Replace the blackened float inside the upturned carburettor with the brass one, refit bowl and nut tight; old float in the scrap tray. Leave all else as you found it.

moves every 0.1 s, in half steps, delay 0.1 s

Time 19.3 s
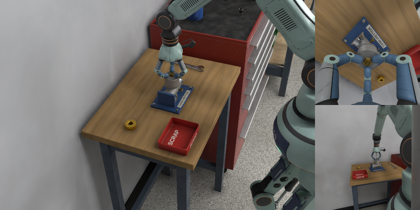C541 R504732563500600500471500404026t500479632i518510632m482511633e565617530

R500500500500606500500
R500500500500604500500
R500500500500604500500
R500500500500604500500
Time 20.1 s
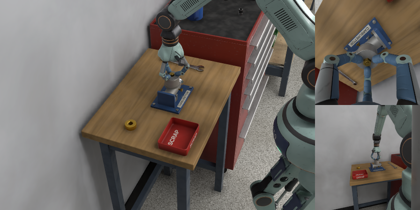C541 R504732563500600500404500529026t500479632i518510632m482511633e565617531

R500500500500604500500
R500500500500604500500
R500500500500604500500
R500500500500602500500
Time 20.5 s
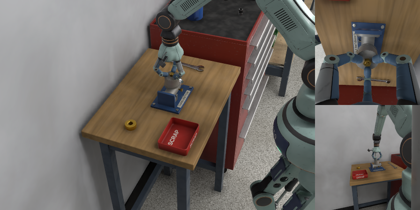C541 R504732563500600500453500588026t500479632i518510632m482511633e565617531

R500500500500606500500
R500500500500606500500
R500500500502602499500
R500500500502602499500
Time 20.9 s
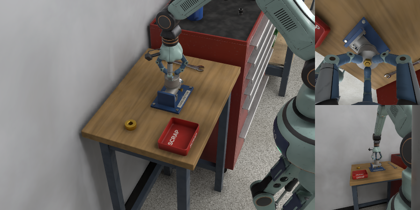C541 R504732563500600500529500596026t500479632i518510632m482511633e565617531

R500500500500604500500
R500502500500600500500t500505500i496498500m505497499
R500502500500584500500
R500500500500562500500t500505501
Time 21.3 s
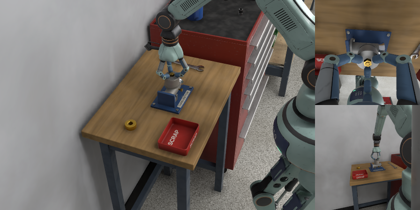C541 R504732563500600500587500550022t500482632i516510632m484510633e565617531

R500498500500532500500t500504500i496498500m504497500
R500500500502504499500t500503500i496498500m504497500
R498500501500482500500t500499500i496498500m499500500
R500500500500468500500t500502498i497498497m503498497
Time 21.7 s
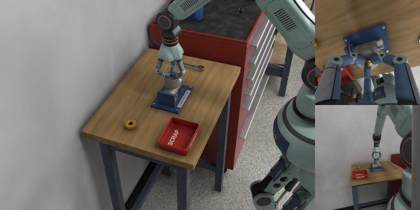C541 R504732563500600500594500534014t500486633i513508633m487508633e565617531

R500500500500450500500t500505496i494495494m508496494
R500500500500432500500
R500500500500416500500i494495495
R498498501500404500500t500505497i493495495m509496494
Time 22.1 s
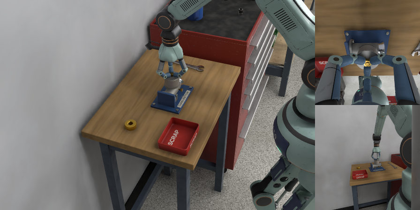C541 R504732563500600500572500570013t500486632i512507632m487507632e565617531

R498498501498398501500t500506496i492495494m510495493
R498498501498398501500
R498498501500396500500
R498498501500394500500
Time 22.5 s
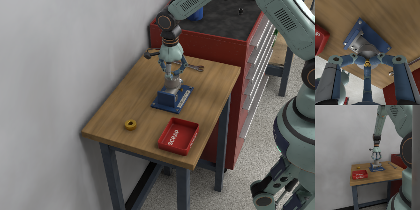C541 R504732563500600500504500600012t500486632i512507631m487507632e565617531

R498498501500396500500
R498498501498398501500
R498498501498396501500
R498498501500398500500
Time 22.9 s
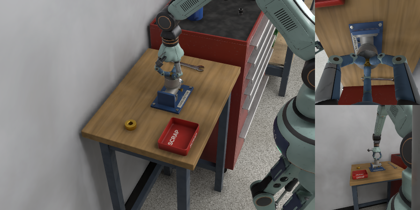C541 R504732563500600500432500574012t500486632i512507631m488507632e565617531

R498498501500398500500
R498498501500396500500
R498498501500398500500
R498498501500396500500
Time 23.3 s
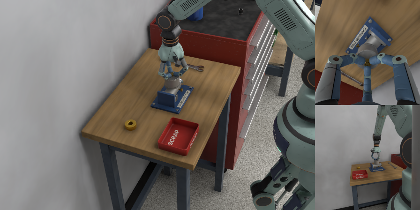C541 R504732563500600500400500505012t500486632i513506631m488507632e565617531

R498498501498396501500
R498498501498394501500
R498498501500398500500
R497498499500398500500
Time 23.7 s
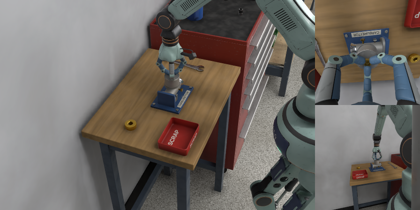C541 R504732563500600500425500434012t500486632i513506632m488507632e565617531

R497498499500398500500
R500498500500396500500
R500498500500394500500t500507496i490496494m508494494
R498498501500396500500
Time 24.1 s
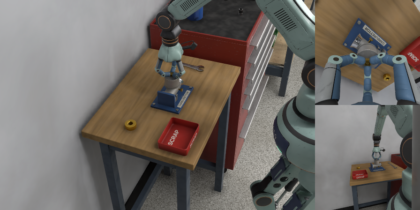C541 R504732563500600500492500400012t500486632i513506632m488507631e565617531

R498498501498396501500
R498498501498398501500t500505497i492496495m507495495
R498498501500416500500t500502499i497498498m503498498
R500500500501442502500t500499500i501500500m499500500
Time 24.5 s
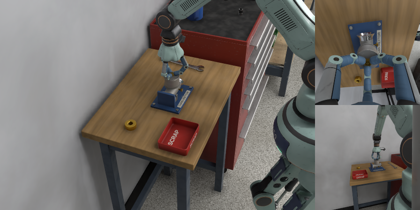C541 R504731563500600500563500422012t500486632i513507632m488507632e565617531

R500500500500466500500t500497500i503501500m498501500
Rt500495500i504502500m496502500
Rm497502499
hold
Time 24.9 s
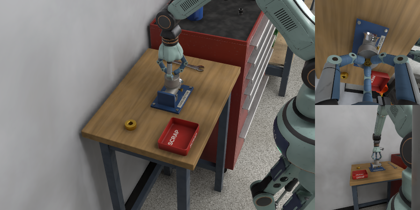C541 R504731563500600500578500437019t500482632i516509632m485509632e565617531

R500500500500502500500t500498500m498501500
R500500500500512500500
R500500500500526500500
R500500500500546500500i500501500
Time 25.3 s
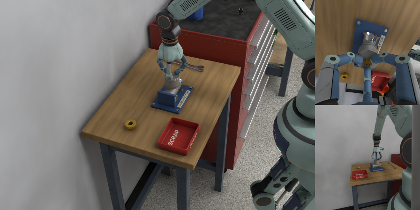C541 R504731563500600500574500433024t500480632i517510632m483510632e565617531

R500500500500566500500t500500501m499500501
R500500500500586500500
R500500500500598500500
R500500500502604499500
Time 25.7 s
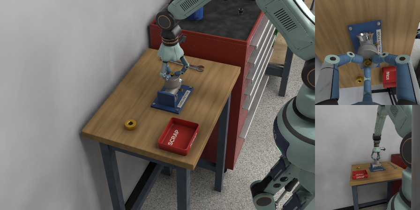C541 R504731563500600500528500404024t500480633i517510632m482510633e565617531

R500500500502604499500
R500500500500604500500
R500500500500604500500
R500500500500606500500
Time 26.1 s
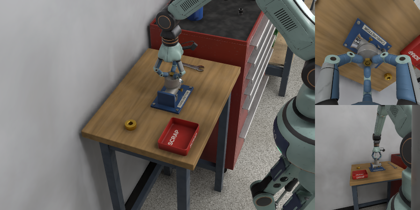C541 R504731563500600500452500412025t500480633i517510632m482510633e565617531

R500500500500606500500
R500498500500606500500
R500500500500606500500
R500500500500606500500
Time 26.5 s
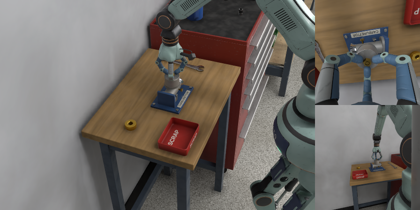C541 R504731563500600500404500473025t500480633i517510632m482510633e565617531

R500500500500604500500
R500500500500604500500
R500500500500604500500
R500500500500606500500
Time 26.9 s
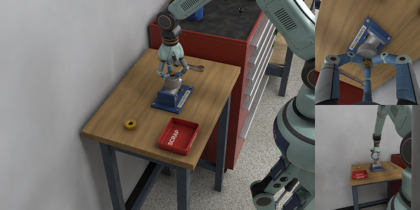C541 R504731563500600500413500549025t500480633i517510632m482510633e565617531

R500500500500606500500
R500500500500606500500
R500500500500604500500
R500500500500604500500
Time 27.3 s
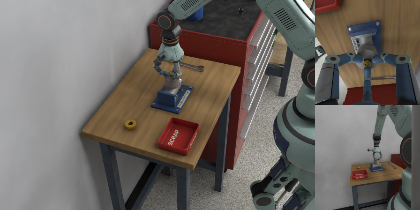C541 R504731563500600500473500596025t500480633i517510632m482510633e565617531

R500500500500606500500
R500500500500604500500
R500500500500604500500
R500500500500606500500
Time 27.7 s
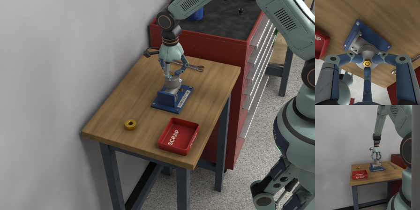C541 R504731563500600500549500587025t500480633i517510632m482510633e565617531

R500500500500606500500t500505500i496497500m504498500
R500500500500584500500m505498500
R500500500500560500500t500505500m505498500
R500500500499532498500t500504500i496498500m505498500
